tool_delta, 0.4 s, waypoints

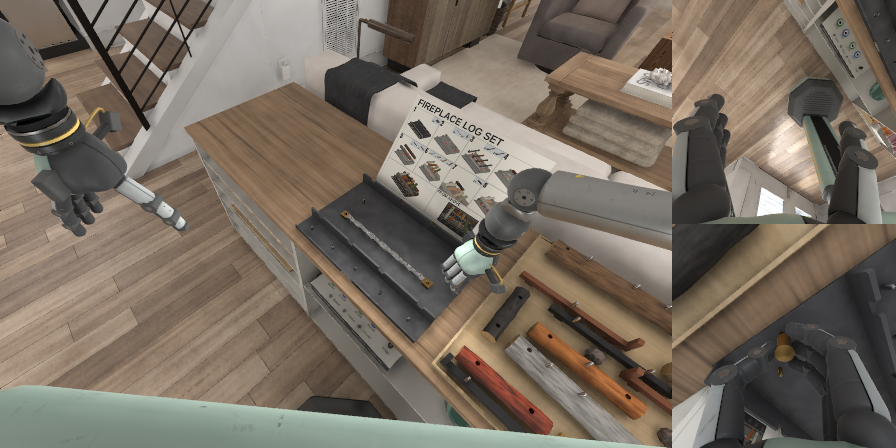R 312 673 331, -8 100 -5, -97 -9 -21, 14, tips 0 -16 145, 23 11 146, 0 15 147, -23 11 146. L -315 350 274, 0 100 0, 100 0 -8, 126, tips 0 76 145, 23 -74 147, 0 -74 147, -23 -74 147. Base. Camera 732, 0 80 60, 100 0 0

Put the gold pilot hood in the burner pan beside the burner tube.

R499499502504497500487t500504498i500500500m500494498r500500500 L500500500 B500500500
